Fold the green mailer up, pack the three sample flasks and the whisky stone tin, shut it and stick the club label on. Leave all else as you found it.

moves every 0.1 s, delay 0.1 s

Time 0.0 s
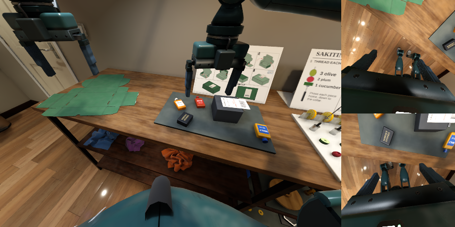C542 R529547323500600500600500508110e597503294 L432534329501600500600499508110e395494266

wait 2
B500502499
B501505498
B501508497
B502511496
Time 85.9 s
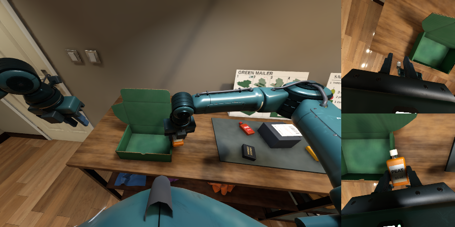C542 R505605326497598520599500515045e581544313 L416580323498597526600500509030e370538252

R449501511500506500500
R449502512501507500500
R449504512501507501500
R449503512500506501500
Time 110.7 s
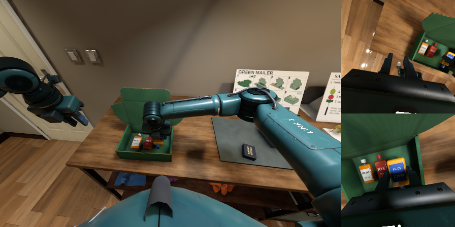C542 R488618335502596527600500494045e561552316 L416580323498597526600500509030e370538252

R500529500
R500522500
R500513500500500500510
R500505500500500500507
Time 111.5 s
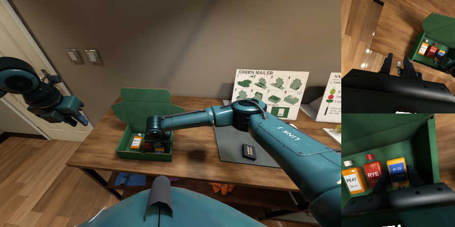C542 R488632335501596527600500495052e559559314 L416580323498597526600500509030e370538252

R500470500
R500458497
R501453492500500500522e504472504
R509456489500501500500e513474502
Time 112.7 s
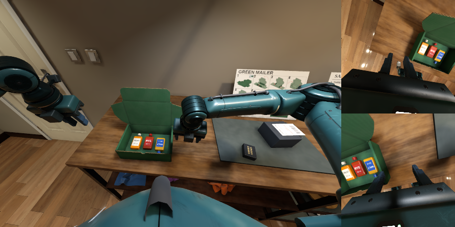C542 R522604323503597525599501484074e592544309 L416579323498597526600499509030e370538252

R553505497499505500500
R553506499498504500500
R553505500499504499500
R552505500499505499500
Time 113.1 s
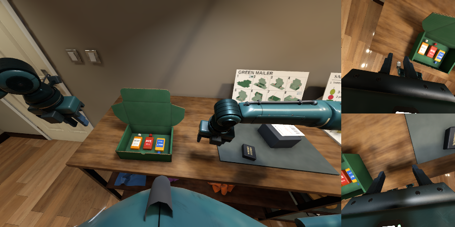C542 R545607322505597523598501478074e613544294 L416580323498597526600499509030e370538252

R552506500499505500500
R552506500499504500500
R553505500499504500500
R553505500499505500500
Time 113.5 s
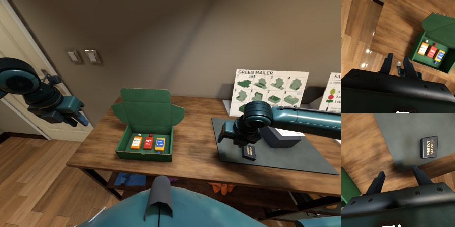C542 R568609322506597522596501472074e627544275 L416580323498597526600499509030e370538252

R552505500499505500500
R550505501499504500500
R545504500499503500500
R529503500
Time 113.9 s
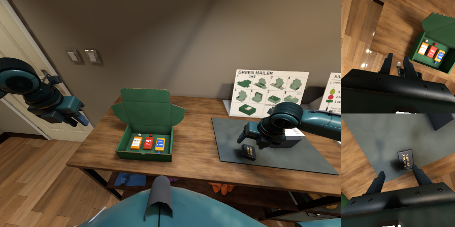C542 R590611322507598520594501465074e634543257 L416580323498597526600500509030e370538252

R512501500500502499500
R503500500
R500500500500500500500
hold
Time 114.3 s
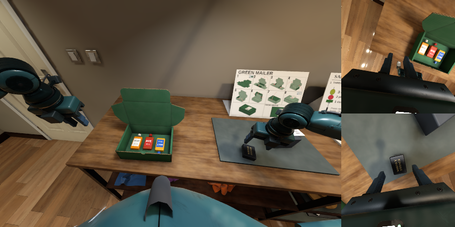C542 R596612322508598519593500463074e635543252 L416580323498597526600500509030e370538252

hold
R499515501500500500495
R498529501500500500494
R499532501
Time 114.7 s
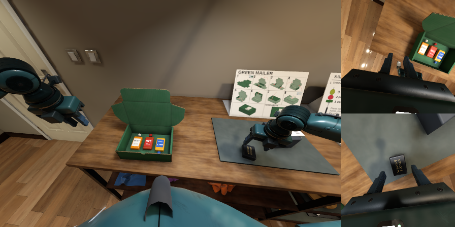C542 R596616322507598519593500464068e635543253 L416580323498597526600500509030e370538252

R500529501
R500525500
R500520500
R499512500
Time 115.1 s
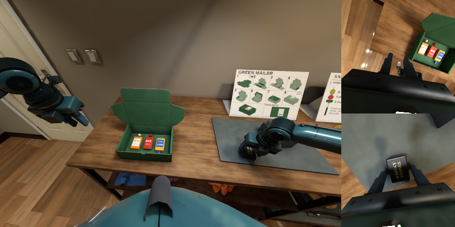C542 R595628322507598519593500464068e634546257 L416580323498597526600500509030e370538252

hold
hold
R500499500500500500475
hold
hold
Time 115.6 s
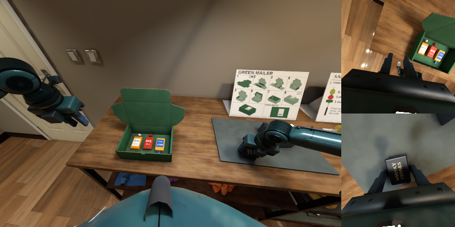C542 R595630322507598519593500464068e634546258 L416580323498597526600500509030e370538252

hold
R500500500
hold
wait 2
R500477500
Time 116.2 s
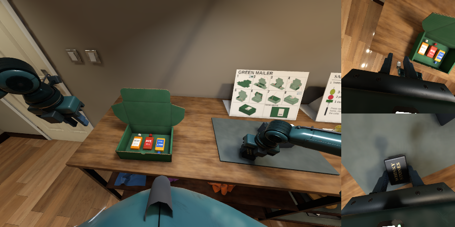C542 R595630322507598519593500464051e634546258 L416580323498597526600500509030e370538252

R498455500
R488450499500499500500
R475457499
R461472501500497499500e494496524 Le501500500
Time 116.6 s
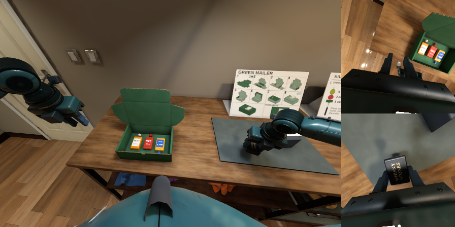C542 R593616322507598520593501464051e635544254 L416580323498597526600500509030e370538252

R451487501500496500500e490497537
R446494500500496500500e485498544
R446496499500496500500
R446496500500496500500
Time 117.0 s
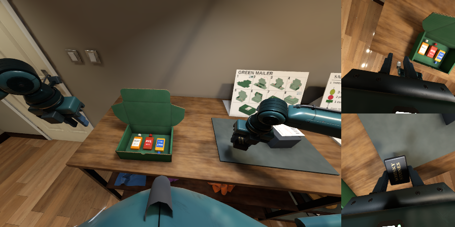C542 R573608322507598520595500469051e630543268 L416580323498597526600500509030e370538252

R446496500500496501500
R446496500500496501500
R446497499500496500500e463500544
R446497499500496500500e457498542
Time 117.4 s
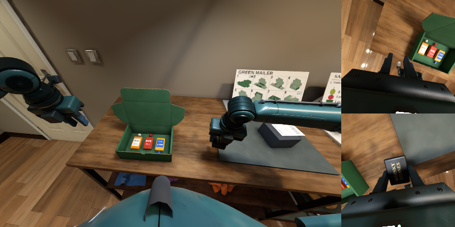C542 R550606322505598520597500475051e618544289 L416580323498597526600500509030e370538252

R446496501500496500500e455499538
R446497503500496501500e454501533 Le500498500
R446498505500496501500e453501528
R447499507500496501500e450500524
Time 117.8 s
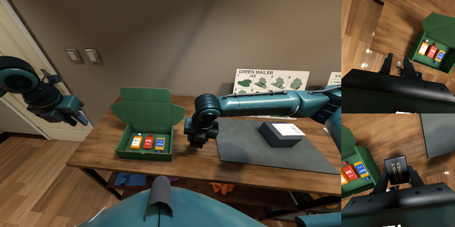C542 R526604322505598520598499480051e598543306 L416579323498597526600500509030e370538252

R448501509500496500500 Le500501500
R448501512501496500500
R448502513501496501500
R449504513500496501500
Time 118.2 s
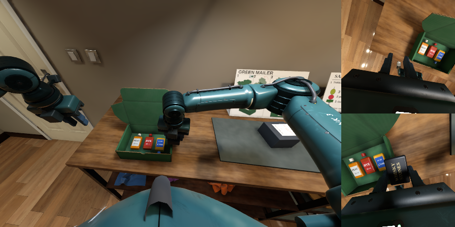C542 R503605326504598520599499486051e575543314 L417580323498597526600500509030e370538252

R449504515500496501500
R451504515500496501500
R456503513501496500500
R471501509501497500500
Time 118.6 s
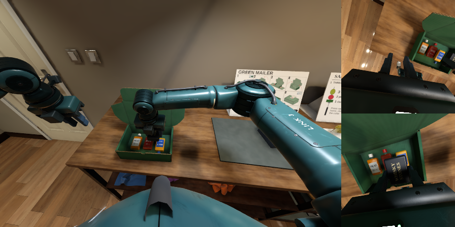C542 R480607332502598520600500492051e554546316 L416580323498597526600500509030e370538252

R487500504
R498500502
hold
hold
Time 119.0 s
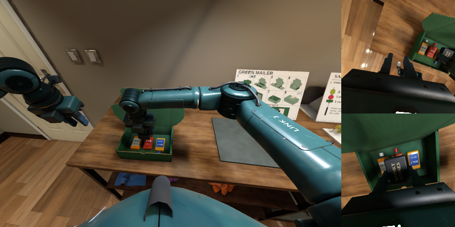C542 R472607334501598521600500494051e545547315 L416580323498597526600500509030e370538252

R500500500
hold
hold
R500518503
R500536505
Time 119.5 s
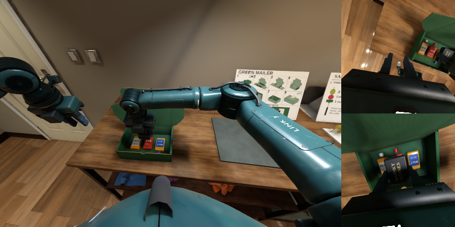C542 R472607335501598521600500494051e546547315 L416580323498597526600500509030e370538252

R500540504e497519497
R500535501e498515497
R500524500e499512497
R501514500500500500510e500508498
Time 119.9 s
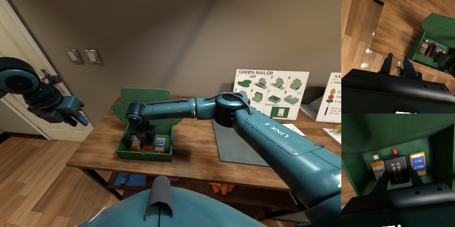C542 R472623336502598521600500494051e544555314 L416580323498597526600500509030e370538252

R501506500500500500507e499501500
hold
hold
R500497500
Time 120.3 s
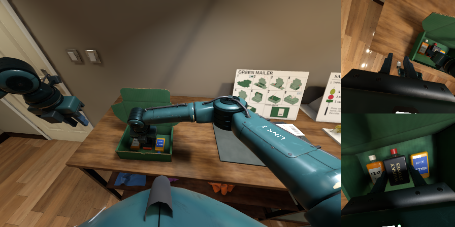C542 R472627336502598521600500495058e544556313 L416580323498597526600500509030e370538252

R500485500
R500470499
R501457494
R504452488500498500512
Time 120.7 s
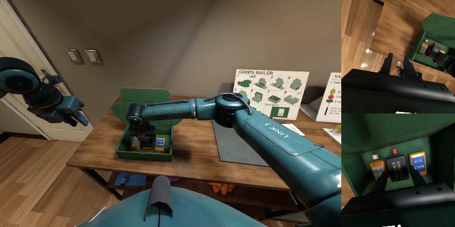C542 R472618335501598521600500494058e546551315 L416580323498597526600500509030e370538252

R517461481500491500500
R531473476500485500500e538483504
R539482474500482500500e545484502
R540486474499481500500
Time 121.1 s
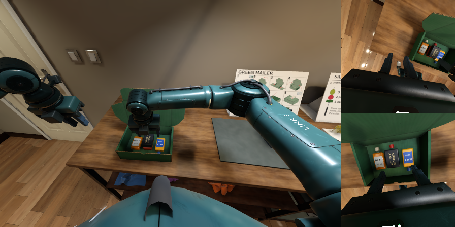C542 R479604328498598521600500507070e555545316 L417580323498597526600499509030e370538252

R541488473499481499500
R538488475500482499500
R524493484500489499500
hold
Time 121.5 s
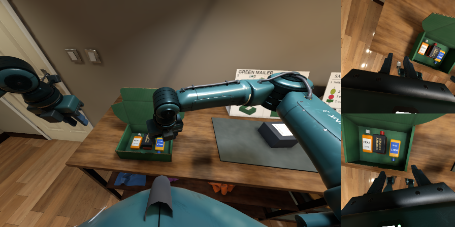C542 R497597317492598520594500534070e575540314 L416579323498597526600500509030e370538252

hold
R500501500499500500500
hold
hold
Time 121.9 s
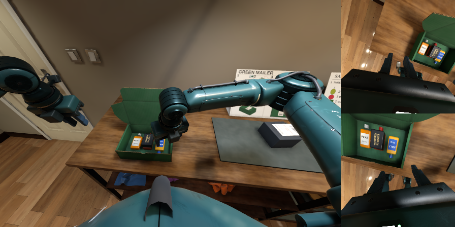C542 R499596315492598520593500537070e578540314 L416579323498597526600500509030e370538252

hold
B498504498
B496510495
R499500499 B493516491
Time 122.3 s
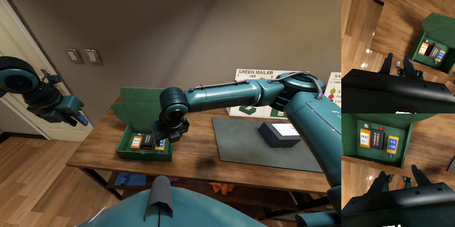C542 R499596315492598519593500537070e577540314 L416579323498597526600500509030e370538252

B491522488
B488527486
B487531484
B486533482
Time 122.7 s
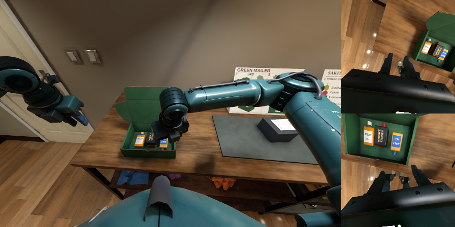C542 R499596315492598519593500537070e577540314 L416579323498597526600500509030e370538252

B486534482
B486534482
B487532483
B488529485
